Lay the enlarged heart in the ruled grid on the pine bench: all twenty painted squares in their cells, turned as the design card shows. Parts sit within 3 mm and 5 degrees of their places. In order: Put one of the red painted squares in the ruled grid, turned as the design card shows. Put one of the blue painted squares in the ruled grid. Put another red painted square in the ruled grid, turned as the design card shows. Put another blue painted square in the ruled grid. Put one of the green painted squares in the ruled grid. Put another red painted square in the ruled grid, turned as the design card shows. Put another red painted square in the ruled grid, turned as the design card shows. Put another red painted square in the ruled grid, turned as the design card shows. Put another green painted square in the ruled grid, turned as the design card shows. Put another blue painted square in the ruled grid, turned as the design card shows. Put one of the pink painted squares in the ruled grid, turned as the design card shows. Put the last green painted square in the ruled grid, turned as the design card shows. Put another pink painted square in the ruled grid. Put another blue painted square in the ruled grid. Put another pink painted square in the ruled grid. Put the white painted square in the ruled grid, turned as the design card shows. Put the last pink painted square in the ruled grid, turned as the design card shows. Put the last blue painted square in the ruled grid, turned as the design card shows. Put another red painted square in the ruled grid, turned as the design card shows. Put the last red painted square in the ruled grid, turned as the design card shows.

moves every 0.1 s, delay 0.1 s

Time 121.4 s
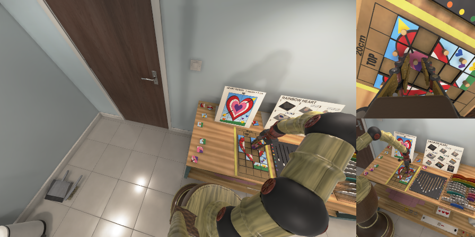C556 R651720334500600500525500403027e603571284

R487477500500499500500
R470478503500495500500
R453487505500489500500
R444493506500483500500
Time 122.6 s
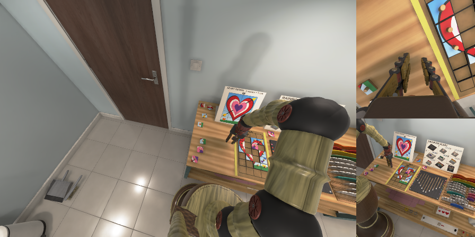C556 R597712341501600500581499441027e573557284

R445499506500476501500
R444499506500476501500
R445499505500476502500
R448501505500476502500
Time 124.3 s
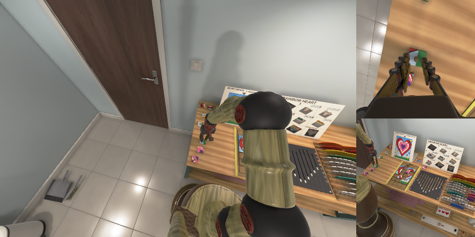C556 R550715346500600500599500513027e549558289

R501498499
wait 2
R501505498
R502511498500500500473
R502512498
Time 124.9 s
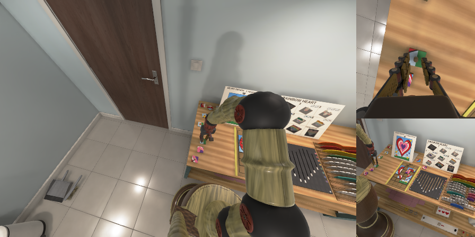C556 R550717346500600500599500513027e549558290

R501508499
hold
hold
hold
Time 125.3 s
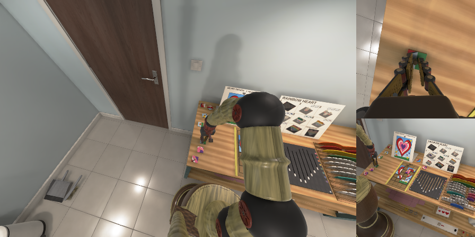C556 R550720346500600500599500513010e550561292

R501499499
hold
hold
hold
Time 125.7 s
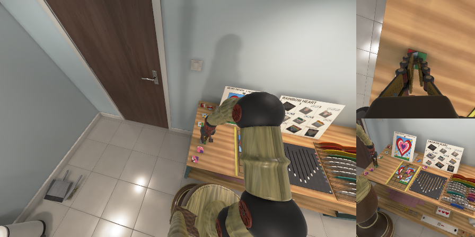C556 R551720346500600500599500513009e550561292

R502486497
R507473495500502500500
R523471486500509500500
R540478476500517500500
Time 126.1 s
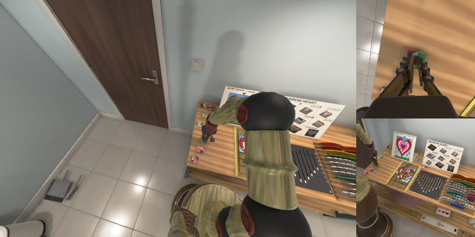C556 R553714344500600500599500511008e550557288

R550487471500525500500
R553493471499532500500
R554497470499535499500
R554498470499535499500
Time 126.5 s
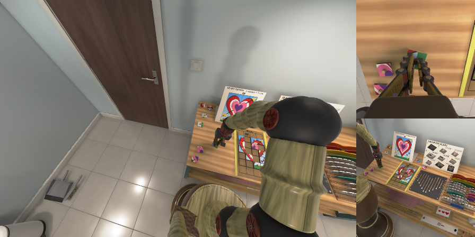C556 R574709333499600500596501471008e560552279

R553499469499536499500
R553499469499536498500
R554499468499535498500
R554500468499535499500
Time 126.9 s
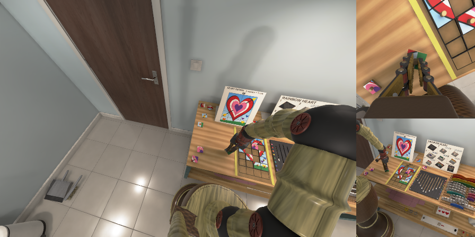C556 R597709320499600500568501426008e571550272

R554500469499536499500
R553501469499535499500
R550504471499529498500
R544507474499522498500
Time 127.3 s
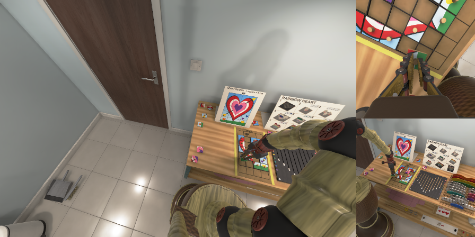C556 R619710307498600501523501403008e582551266

R530512482499512498500
R515515491
R505511497
hold
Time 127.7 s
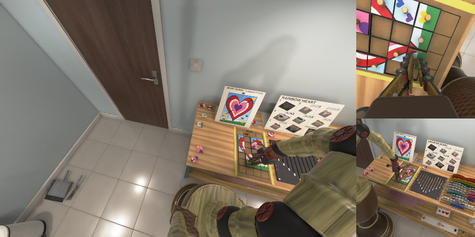C556 R630715301499600500508500400008e591555266

hold
hold
hold
hold
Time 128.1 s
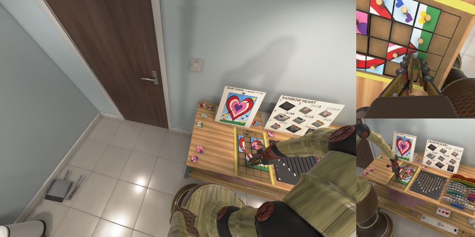C556 R630716301500600500508500400008e592556266

R499499500
R498499501
hold
hold
hold
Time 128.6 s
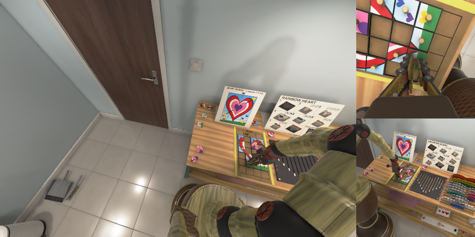C556 R630716301500600500508500400008e592556266

R499501499
R498504499
R498506499
R499505499
R499504499
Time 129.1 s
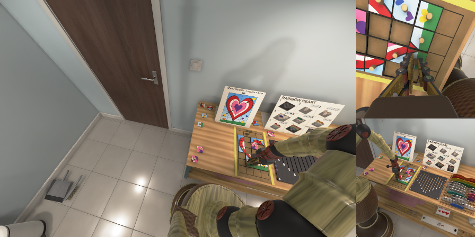C556 R630718301500600500508500400008e593557267

R499503500500500500518
Re507501505
hold
hold
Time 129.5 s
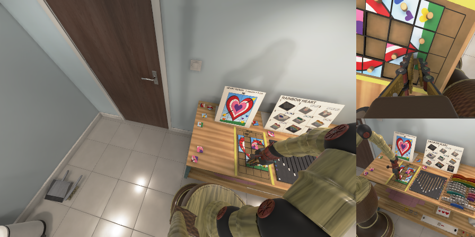C556 R630720301500600500508500400008e594558268

R499499499
hold
hold
hold
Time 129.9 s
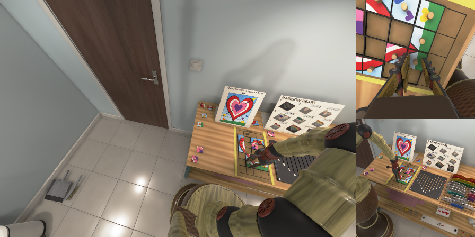C556 R630720301500600500508500400026e594558268

hold
R495487500
R488477503
R471478509501496500500
R454487514500491500500
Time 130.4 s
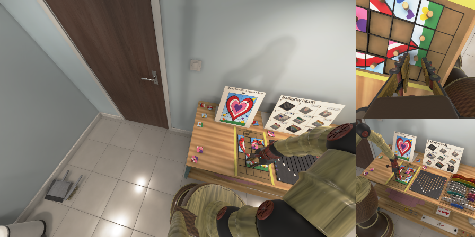C556 R627715302500600500508500400027e590555266

R446494517500485500500
R444497518500482501500
R444498517500481501500
R445499516500480501500
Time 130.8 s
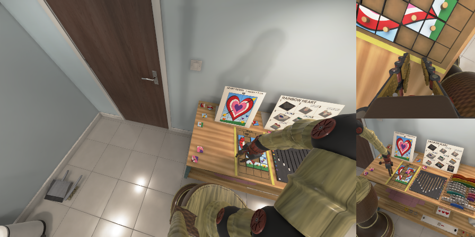C556 R607712309501600500527499404027e578550269

R444499516501480501500
R445499517501480502500
R445499516501481502500
R445499517500481502500
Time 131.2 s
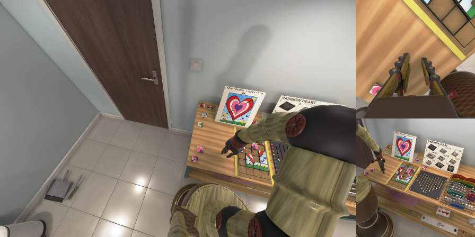C556 R583712316501600500554499416027e566549272

R444499517500480501500
R445500517501480501500
R448501515501480502500
R454502514500481502500
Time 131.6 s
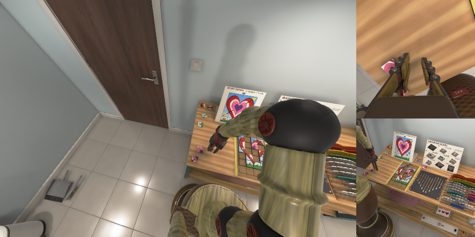C556 R559712324502600500576498435026e554550276

R465505511500484502500
R477508507501488502500
R489505503501494502500
hold
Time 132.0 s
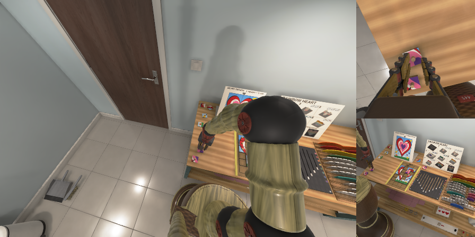C556 R544715329501600500589499455027e546552280

R500499499
hold
hold
hold
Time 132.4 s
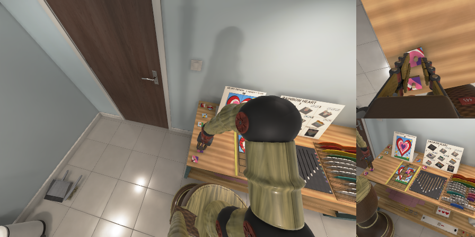C556 R543715329500600500590500456027e546553281

R501498499
hold
hold
hold
R501505498
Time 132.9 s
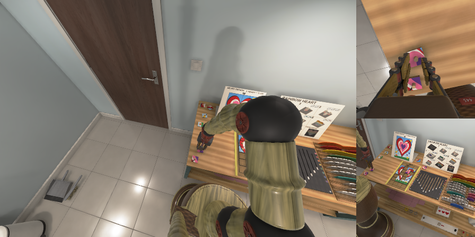C556 R543715329500600500590500456027e546553281

R501511498500499500473
R501511498
R501507499
R501503498
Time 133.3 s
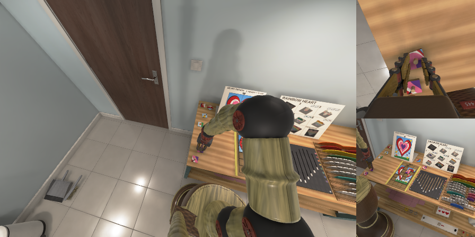C556 R543720329500600500590500456026e546555284

hold
hold
hold
hold
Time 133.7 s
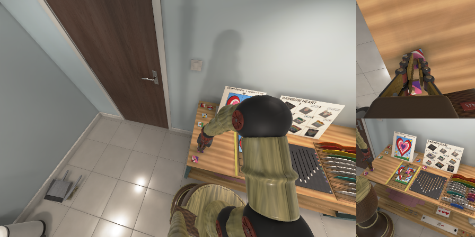C556 R543720329500600500590500456010e546556284

hold
R503486499
R508474499
R524472500500501500500
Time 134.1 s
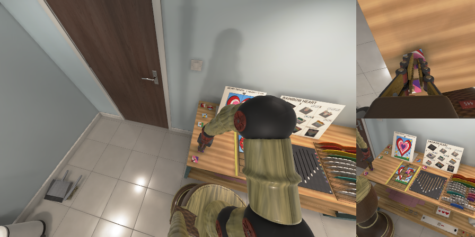C556 R544717328500600500590500457008e546555282

R542478502
R553487505500502500500
R556493505
R556497504499502499500
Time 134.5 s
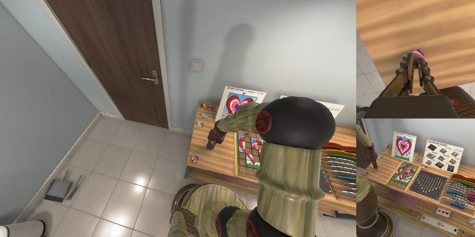C556 R562709330498600500589502455008e554550277

R556498504500503498500
R556499504500503498500
R556499504500502499500
R557499504500502499500
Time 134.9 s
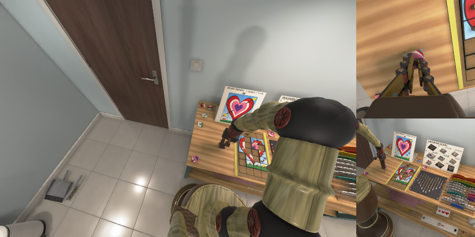C556 R586709332499600500587501452008e566551278

R557499505500502499500
R557499505500502499500
R557499504500502498500
R557500504500502498500
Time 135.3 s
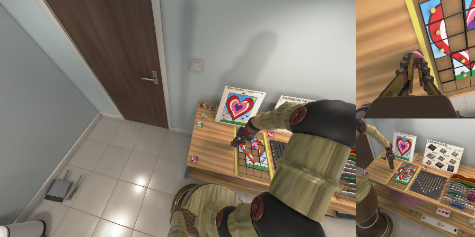C556 R610709334498600500586501449008e578555280

R556501505500502499500
R552504504500502499500
R546507504
R531512502
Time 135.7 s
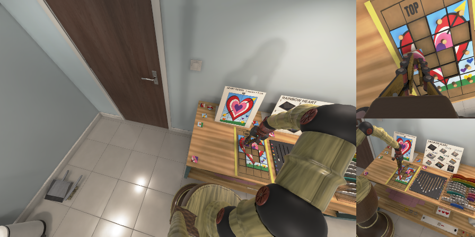C556 R632710336499600500584501446008e590561282

R516515500
R505510500
R500502500
hold
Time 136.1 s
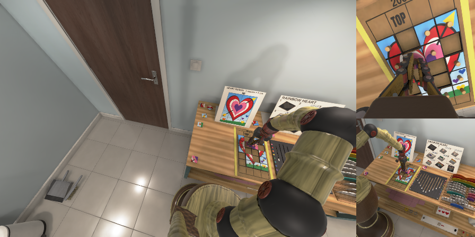C556 R639716337500600500584500446008e596566284

hold
hold
hold
R499499500
hold
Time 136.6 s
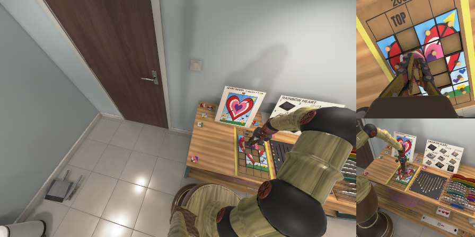C556 R639716337500600500584500447008e596566284

hold
hold
R499501499
R499504499500499500500
R499506499
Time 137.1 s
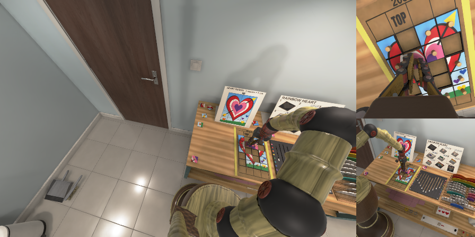C556 R639716337500600500585500447008e596566285

R499505499
R499504499
R499503499501500500518
hold
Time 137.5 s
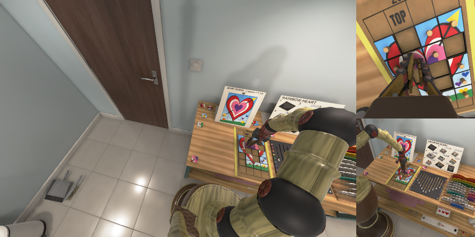C556 R639719337500600500585500447008e597568286

hold
hold
hold
hold
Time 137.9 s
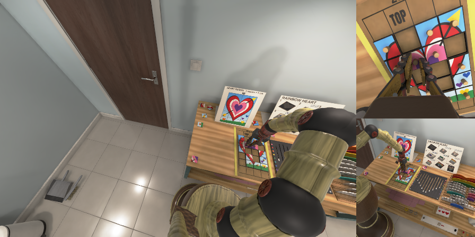C556 R639720337500600500585500447020e597569286

hold
hold
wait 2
R496487502
R490477507
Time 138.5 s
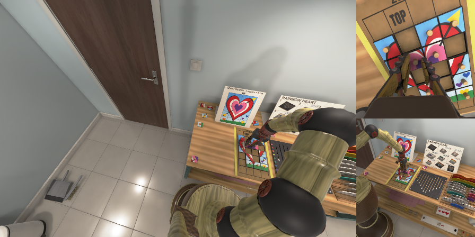C556 R639720337500600500585500447027e597568286

R475476519500499500500
R459484528499498500500
R451489535500497500500
R449493537500497500500
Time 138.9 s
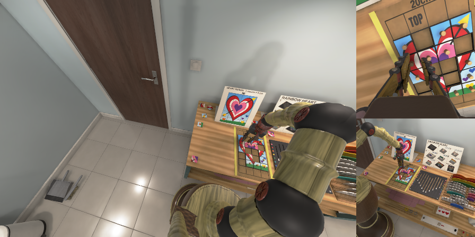C556 R629712345500600500586500449027e589564287

R450494536500496500500
R450494536500496501500
R451494536501496501500
R453495537501496501500
